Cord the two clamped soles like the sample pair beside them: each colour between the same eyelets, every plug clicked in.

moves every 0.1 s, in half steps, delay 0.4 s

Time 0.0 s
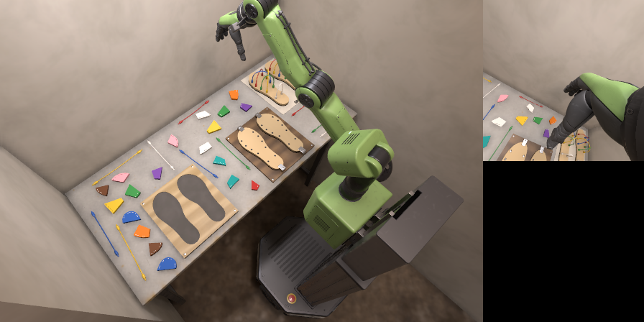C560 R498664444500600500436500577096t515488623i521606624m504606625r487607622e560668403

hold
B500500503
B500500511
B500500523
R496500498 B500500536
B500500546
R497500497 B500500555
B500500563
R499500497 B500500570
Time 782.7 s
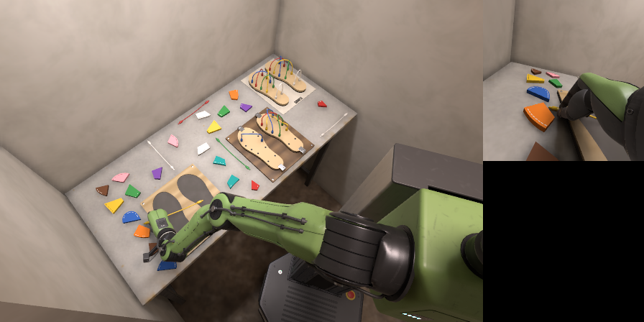C560 R423774339458588524474463589000t516541625i516556627m507544567r490542559e499688318

R523414502514490517500t499509497i501490497r500500501
R539412502519490516500t500510497i502488496
R552412506527494513500m500500499r500500499
R560412508533496511500t500511497
R552418506534496507500
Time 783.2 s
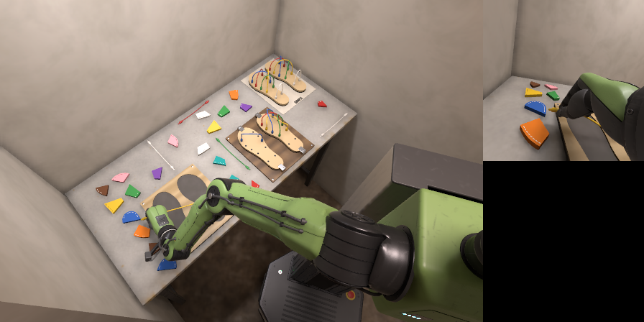C560 R424760340448580529474453584000t516542626i516556627m507544567r490542559e496676330

R496444505530490496500
R432474504525484483500
R397492503522480477500
R394496501519480473500
R399492499519480473500
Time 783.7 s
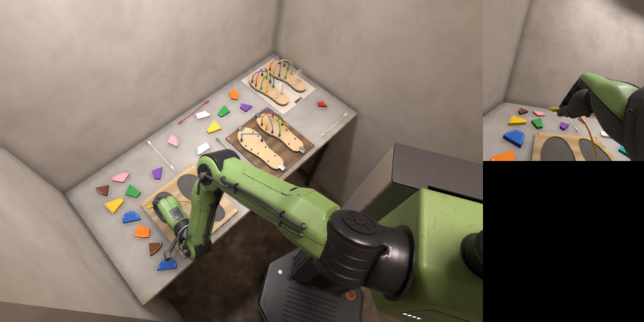C560 R437737342439567543474432568000t515543625i516557627m507544566r490542559e491661335

R405488500517478473500
R411488501517478473500
R418488502517478473500
R425488500514478474500m500500501
R433488502514476474500
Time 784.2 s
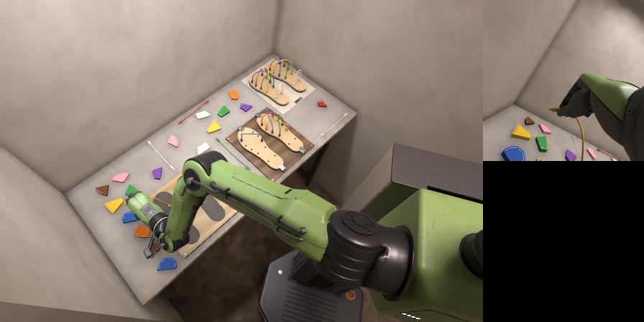C560 R411735342446571546448429547000t515543625i516557627m507544566r490542559e484657328

R442488502514476474500
R450486503514476474500
R457488502514476475500
R463490503514474475500
R471492502514474475500
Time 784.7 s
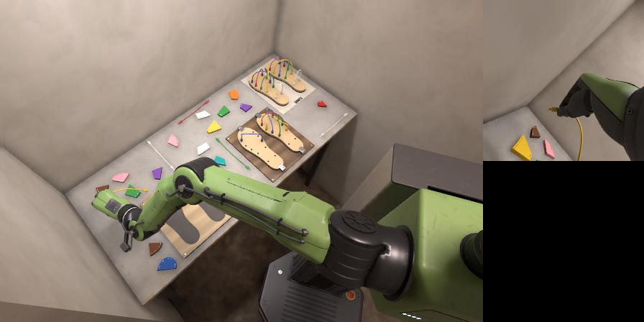C560 R391732343455576547424440524000t515543625i516557627m507544567r490542559e481656323

R476492500513472477500t500508497i502488496m500500499
R483492499512472479500t500507498i502489497r500500501
R487492499512472479500m500500501
R490494498512470479500
R495496496511470481500
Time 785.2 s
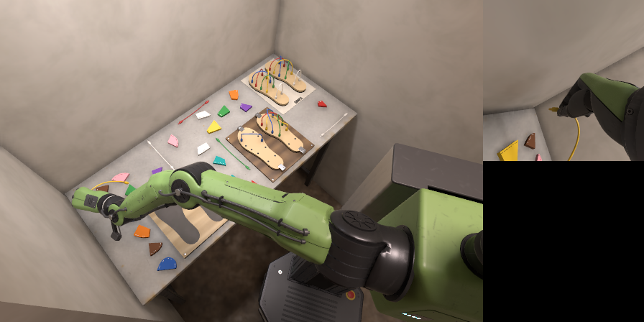C560 R381730344462580547409458498000t515543625i516557627m507544567r490542559e480656321

R498498495510470483500t500509498i502488497
R503498495512468484500
R505500494512468484500
R508498493511466485500
R510498492509466486500
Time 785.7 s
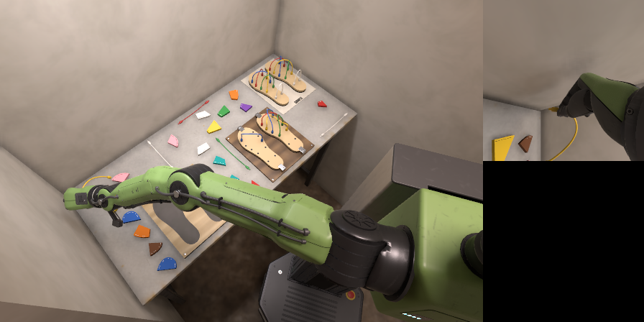C560 R379729343465581546408478469000t516542626i516557627m507544568r490542559e479655320

R513498491509466486500r500499501
R514498489510466489500
R515498487510466489500
R517498486509464491500
R517496486509464491500
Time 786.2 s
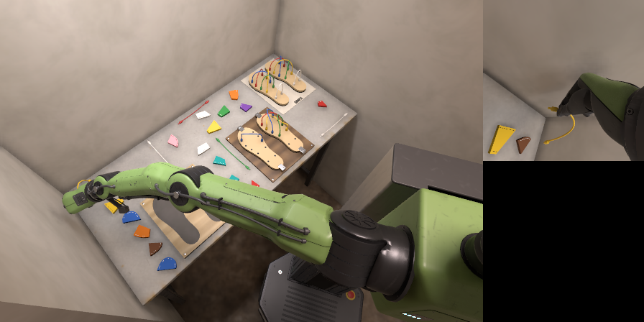C560 R380729341462582543420495440000t516542626i517556627m507544568r490542559e479656319

R517498486508464493500
R518496484510464493500
R519496482507464494500
R519494482506464496500
R521494483506464496500
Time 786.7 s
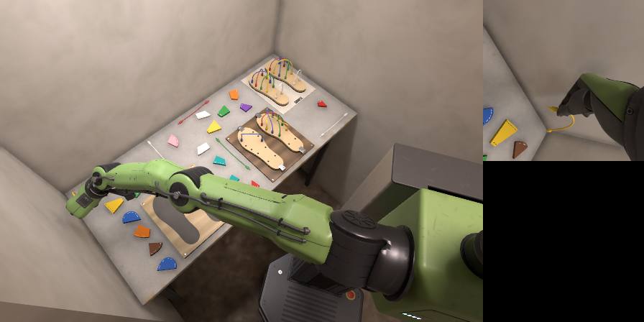C560 R384728337457582537444507418000t516542626i517556627m507544568r490541560e479656319

R519494482506466496500
R512496488505478498500
hold
hold
hold
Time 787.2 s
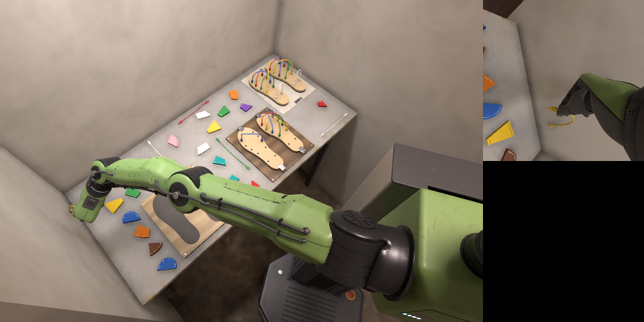C560 R389727332449582526475515404000t516542626i517556627m507544568r490541560e479656319

R509494491500484500500
R516492483502468501500
R521490479504462500500
R523492480504462500500
R521490479504462502500
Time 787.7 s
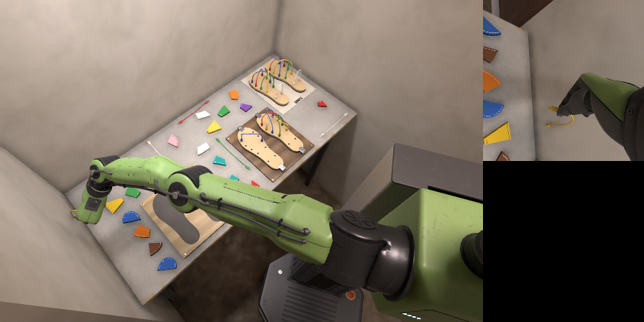C560 R390727331448582524482517403000t516542626i517556627m507544568r490541560e478655319

R521490479504462502500
R522488477502462501500
R523490475502462501500
R522490477501462503500
R522488477500462504500
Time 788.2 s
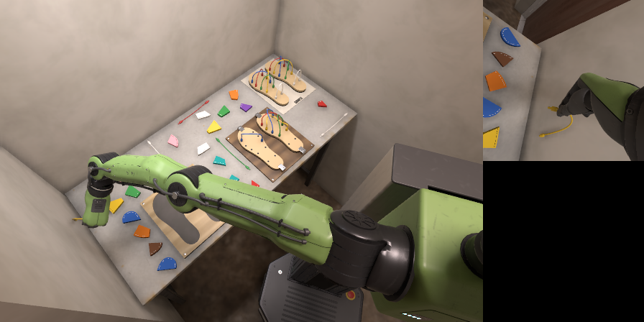C560 R395724325441581507516520403000t516542626i517556627m507544568r490541560e478654319

R523488475500462504500
R523488475501462503500
R524488476498462504500
R523486475498462504500
R524486476498464504500
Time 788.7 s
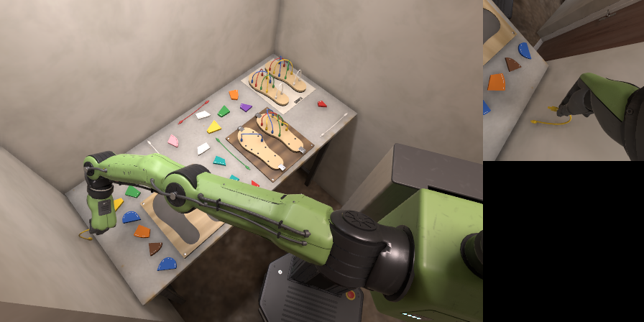C560 R400721318440579487548523415000t516542626i517556627m507544568r490541560e477652318

R524488476497464503500
R522490477496468505500
R515492483497476503500
R511494490499484502500
R508496493499490502500
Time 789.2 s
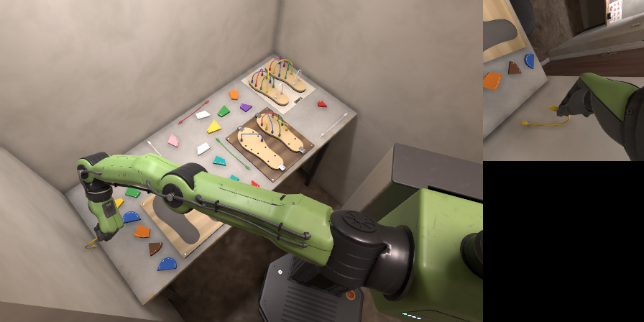C560 R407718311445577466573524436000t516542626i517556627m507544568r490541560e476650317

hold
R503498499500498500500
hold
hold
hold
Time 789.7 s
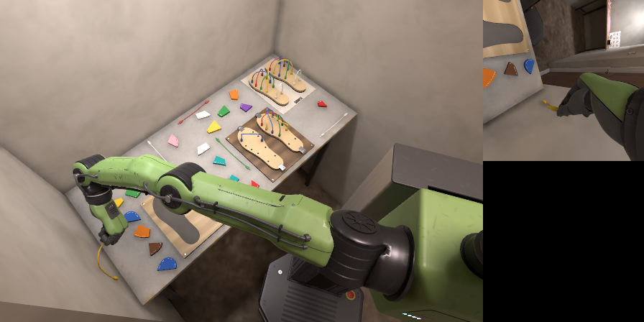C560 R410717307450574456582525449000t516542626i517556627m507544568r490541560e475649317

hold
B500500498
B500500491
B500500481
R500500500 B500500470
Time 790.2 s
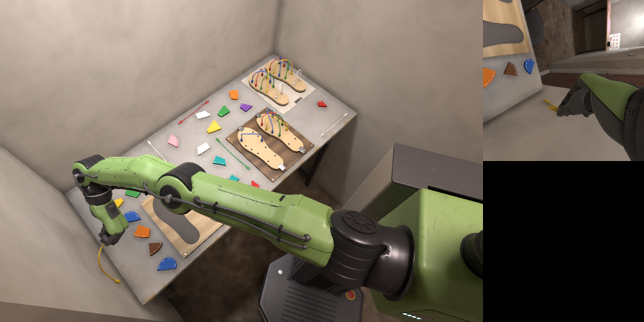C560 R410716307451575455583525450000t516542626i517556627m507544568r490541560e475649317

R501500503 B500500461
B500500453
R503500503 B500500446
B500500438
R501498503 B500500432
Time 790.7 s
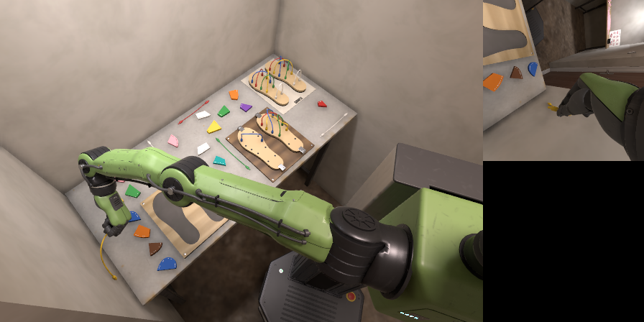C560 R412716319448575459579525444000t516542626i517556627m507544568r490541560e478649326

R501498503 B500500427
B500500423
B500500420
B500500418
B500500417
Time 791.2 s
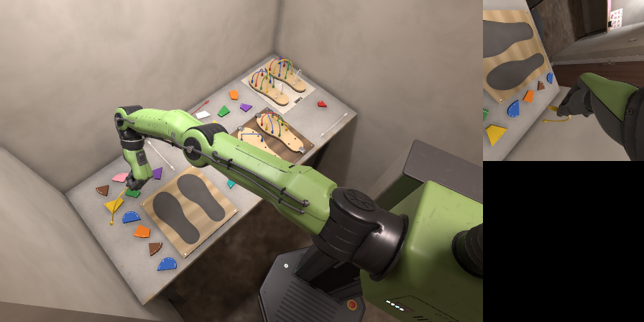C560 R424716359440575471565525428000t516542626i517556627m507544568r490541560e491649353

R502500501500502500500 B500500417
B500500419
B500500422
R499498497 B500500425
R499498497 B500500430
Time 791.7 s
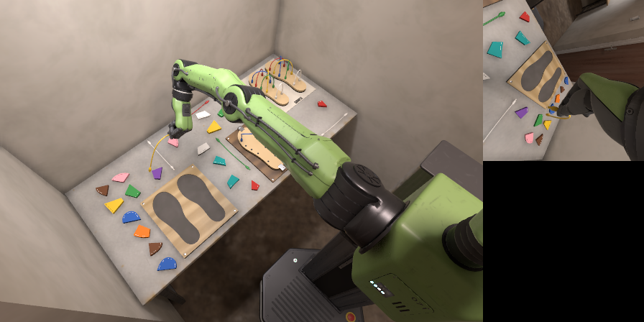C560 R454716407434575491541525412000t516542626i517556627m507544568r490541560e516649381

B500500436
B500500443
B500500451
R497500497 B500500459
B500500468
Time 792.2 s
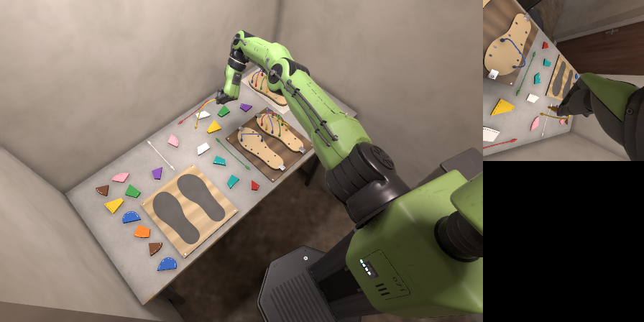C560 R493716442434575509514524404000t516542626i517556627m507544568r490541560e545649399

B500500478
R498498499 B500500488
R496498498500498500500
hold
R498500499500500500500
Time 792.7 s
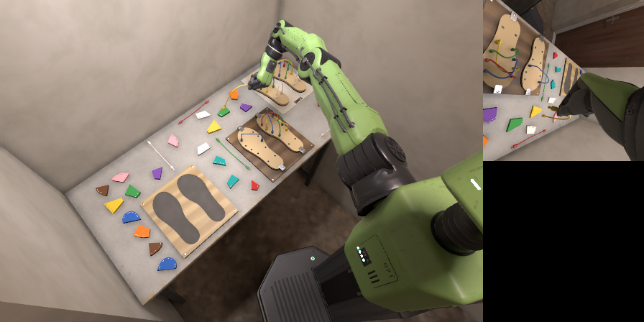C560 R519717456436575519499524403000t516542626i517556627m507544568r490541560e562649405

hold
hold
hold
hold
hold
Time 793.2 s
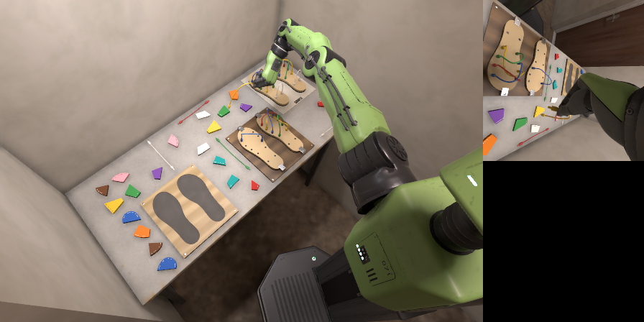C560 R521716457436575520498525403000t516542626i517556627m507544568r490541560e562649406

hold
hold
hold
hold
R502502492499496502500
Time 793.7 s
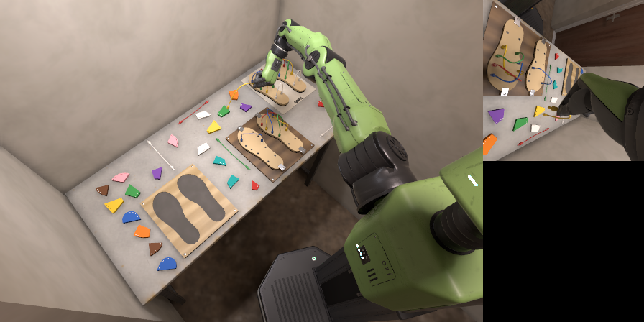C560 R521716457436575520498525403000t516542626i517556627m507544568r490541560e562649406

R502506481497492503500
R505514465493484506500
R508520449489474510500
R510522436488468512500
R509522429485466513500
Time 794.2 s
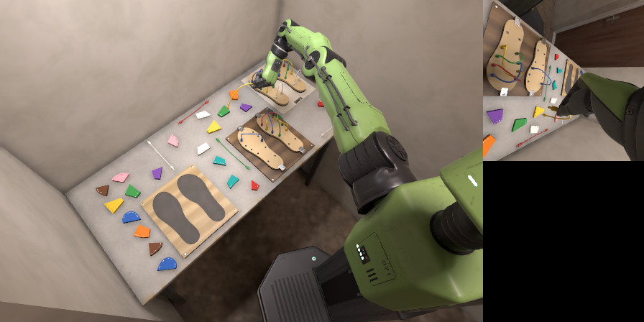C560 R521717455435574517501523403000t516542626i517556627m507544568r490541560e563649406

R509522423485466513500
R510522421485466513500t499510497i501488497
R512522417486466511500t500509497i501489497
R513522416486468511500
R509518423487472509500t500509497i502488496
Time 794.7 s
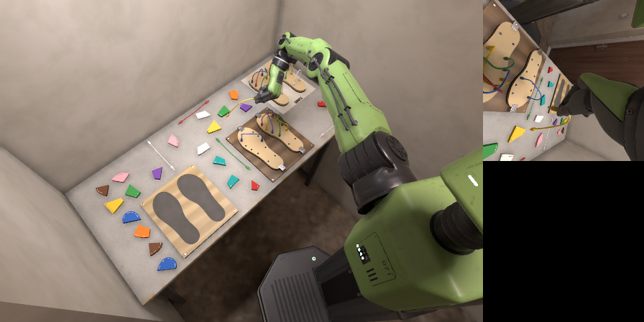C560 R523723438426567490525514404000t516542626i517556627m507544568r490541560e566650406

R508512435490478508500
R506508454493484506500t500511497i502488496r500501499
R504504471497490503500t500509497i502488496
R502502486
R500500496500498500500i501488496
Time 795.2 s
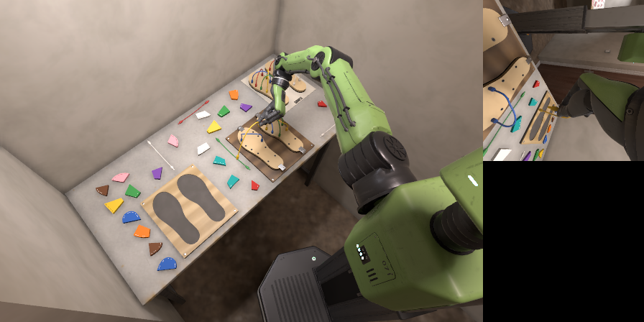C560 R525728417426557463549507413000t516542626i516557627m507544568r490541560e567649406

Rr500499501
hold
hold
hold
hold
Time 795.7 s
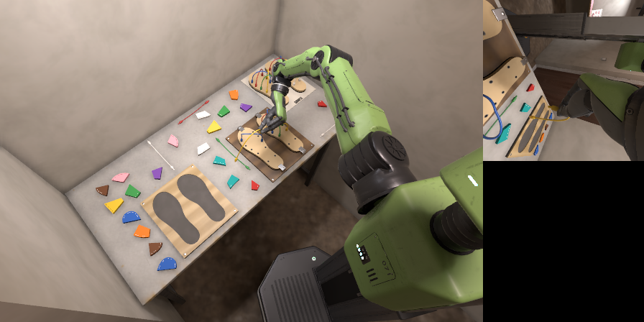C560 R526728413428555459553506415000t515543625i516557627m507544568r490542560e567648406

hold
hold
R502500501503498508500
R504500502506494516500
R504500502509490524500
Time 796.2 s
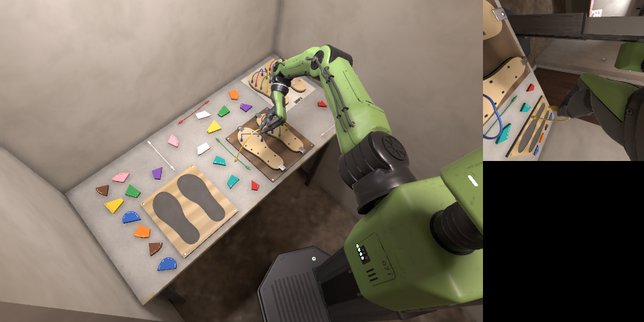C560 R526728413428555459553506415000t515543625i516557627m507544568r490541560e567648406

R504502502509490528500
R504502502509490528500
R503500503508492521500
R501500503507494514500
R500500500503498508500
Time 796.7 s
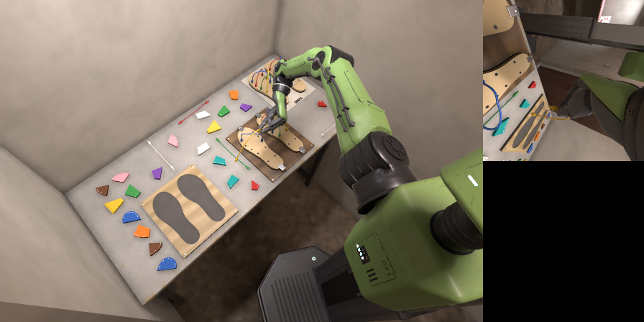C560 R526728413422545457556519419000t515543625i516557627m507544568r490541560e568649406

R501500498500500504500
hold
hold
hold
R500500500
